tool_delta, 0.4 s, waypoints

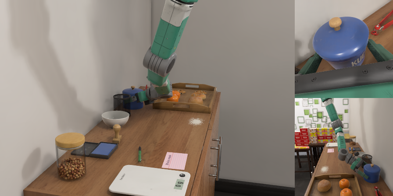R -58 514 1754, -63 41 67, 73 0 68, 110. Camera 558, 0 28 96, 100 -1 0

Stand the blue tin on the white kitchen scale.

R501500517500499500500
